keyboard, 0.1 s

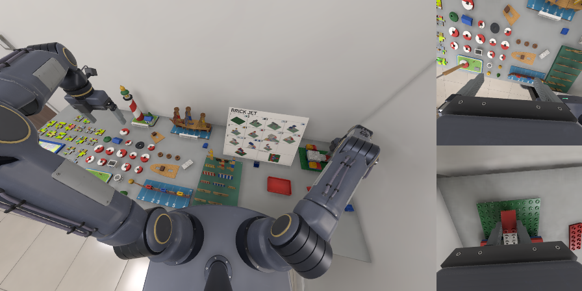R 660 752 431, 1 100 1, -19 1 -98, 31. L -427 409 398, 0 100 0, 100 0 -6, 110. Base. Camera 806, 0 82 57, 100 0 0

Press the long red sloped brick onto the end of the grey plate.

R> d1 r6 w1 x31 L> d1 w1
